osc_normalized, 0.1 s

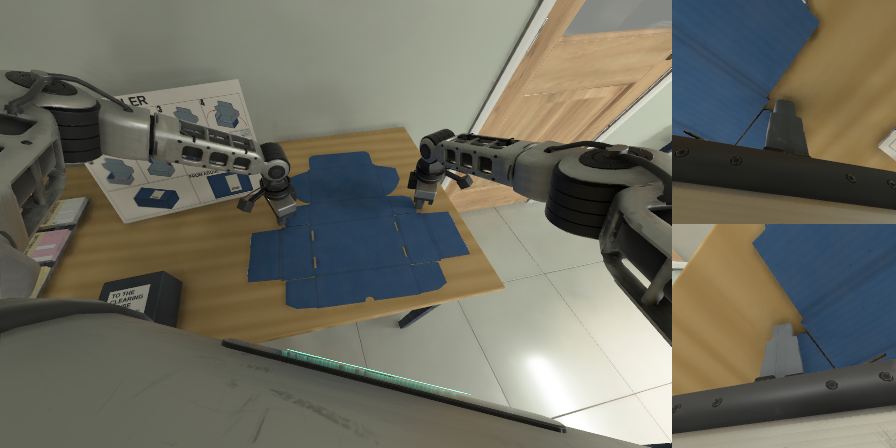R 572 -141 13, 4 -11 -99, -99 9 -5, 0. L 433 242 13, -4 11 -99, 71 71 5, 0. Base. Head 12 56. Camera 109 15 535, 55 12 -83, 21 -98 0

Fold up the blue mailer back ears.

[0.001, 0.005, 0.013, 0.026, 0.002, -0.004, 1.00, 0.000, 0.005, 0.012, -0.019, -0.006, 0.000, 1.00, 0.000, 0.000, 0.000, 0.000, 0.000]
